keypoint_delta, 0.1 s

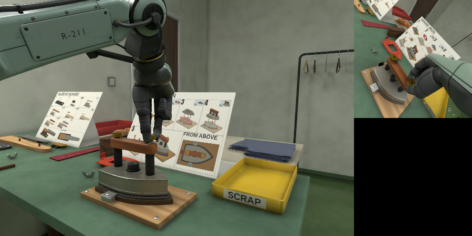R -64 98 518, 0 100 0, 13 0 99, 16, tips 20 38 149, 31 73 151, 7 73 150, -14 52 67. Base. Camera 1108, 0 12 99, 100 0 0

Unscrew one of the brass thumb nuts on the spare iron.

R500500500509500515491500485t501521493i498487496m500493497r500500500 B500500500
